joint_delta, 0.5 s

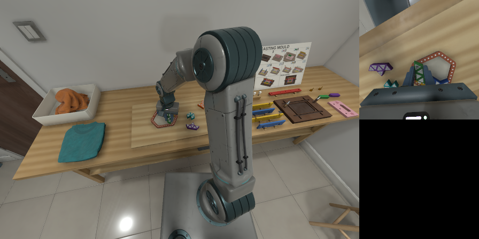R joints -21 23 9 115 -5 42 42, 450 215 75, 0 0 -100, 15 99 0, 22. Torso joints 427. Camera -1 151 652, 61 1 -79, 1 -100 0

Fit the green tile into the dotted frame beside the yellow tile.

R389519375466575508973495
